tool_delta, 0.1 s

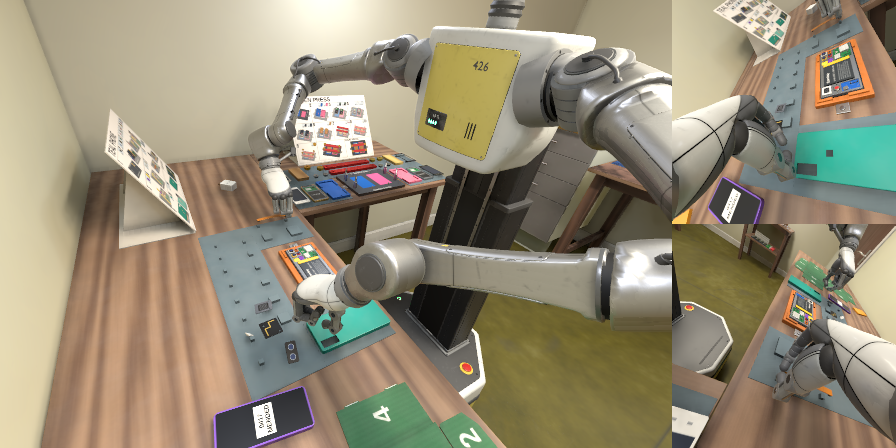R -120 505 826, 9 100 1, 39 -2 -92, 0, tips 18 41 123, 19 61 125, 7 47 74, -11 44 66. L 4 475 389, 0 100 0, 87 0 -50, 1, tips 18 -38 122, 19 -64 124, 7 -47 80, -11 -44 71. Base. Camera 528, 4 54 84, 100 -7 0

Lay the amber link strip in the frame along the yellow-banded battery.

R502505483499500516501t501504499i501496498m500500500r500500500 L500500500500500500500t500500501i499500500m500500500r500500500 B500500500
